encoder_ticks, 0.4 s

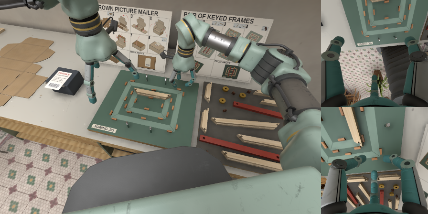R joints 74 31 -74 83 -143 118 -108, 558 -183 101, -3 2 -100, 46 -89 -3, 46, tips 0 -31 146, 26 16 146, -27 15 147. L joints 108 27 -93 108 -109 110 -45, 444 86 279, 0 0 -100, 0 -100 0, 142, tips 0 82 147, 71 -41 147, -71 -41 147. Torso joints 440. Base. Head -10 55. Camera 98 -13 604, 56 -9 -83, -17 -99 0
2886,2398,1208,2993,422,3392,825,46,0,-31,146,26,16,146,-27,15,147,3277,2356,990,3274,811,3296,1536,142,0,82,147,71,-41,147,-71,-41,147,440,0,0,2048,1938,2679

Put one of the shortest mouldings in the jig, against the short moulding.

2851,2535,1255,3035,412,3393,1087,45,0,-31,146,27,16,146,-27,15,147,3278,2355,990,3273,812,3297,1535,142,0,82,147,71,-41,147,-71,-41,147,439,0,0,2048,1938,2679
